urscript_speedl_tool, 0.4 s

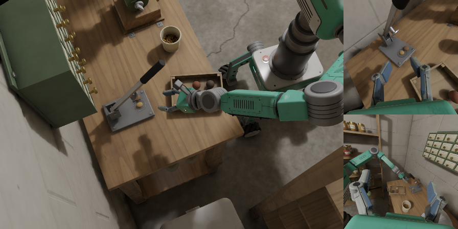R 52 880 1010, 0 10 -100, -99 10 1, 116. L -77 1294 504, -78 59 22, 28 0 96, 46. Camera 1425, -4 94 33, 100 4 0

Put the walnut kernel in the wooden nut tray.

speedl(in_tool([-0.001, 0.001, -0.002, 0.00, 0.00, 0.00]), a=5) # right
rq_move(0) # right
speedl(in_tool([-0.037, -0.041, 0.181, -0.51, 0.09, 0.35]), a=5) # left
rq_move(154) # left
